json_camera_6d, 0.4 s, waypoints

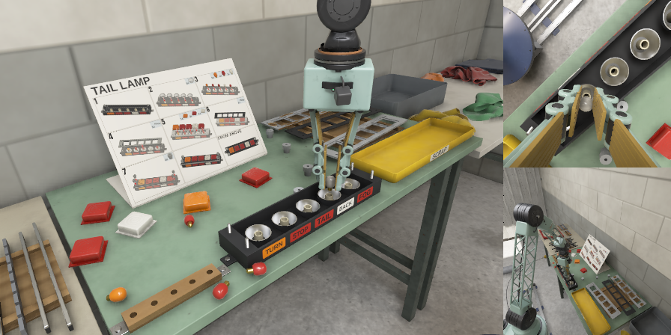R 169 21 735, 5 88 48, -97 -7 23, 20. Base. Camera 444, -5 -88 -46
{"arm": {"position": [0.169, 0.021, 0.735], "rotation": [-0.231, 0.478, -0.847, -0.972, -0.070, 0.226], "gripper": 0.020}, "base": [0.000, 0.000, 0.000]}

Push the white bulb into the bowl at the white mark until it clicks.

{"arm": {"position": [0.169, 0.030, 0.739], "rotation": [-0.228, 0.516, -0.826, -0.971, -0.064, 0.228], "gripper": 0.012}, "base": [0.000, 0.000, 0.000]}
